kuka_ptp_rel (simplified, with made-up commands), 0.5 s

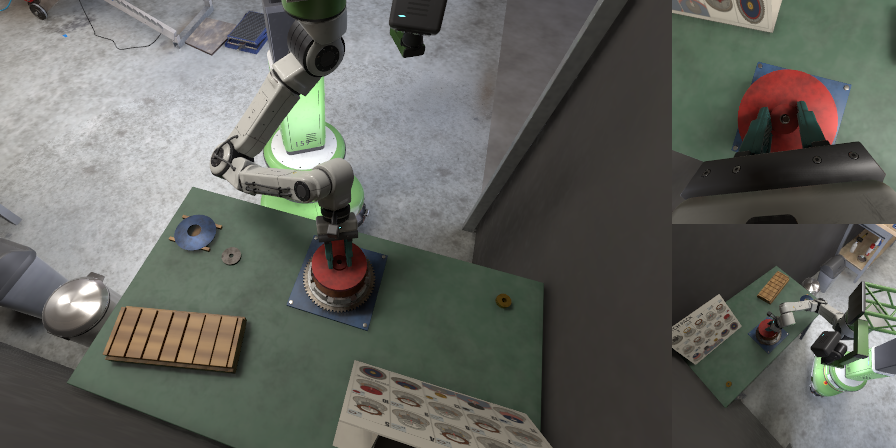R joints 75 50 -82 130 -144 96 42, 764 -49 134, 54 -6 -84, -11 -99 0, 37. Torso joints 455. Base. Camera 1136 -158 970, -49 13 -86, 24 97 1

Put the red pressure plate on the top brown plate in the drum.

PTP_REL {A1 1.76, A2 -1.18, A3 -3.11, A4 -0.56, A5 -2.09, A6 -2.14, A7 -0.45}
GRIP(0.0)
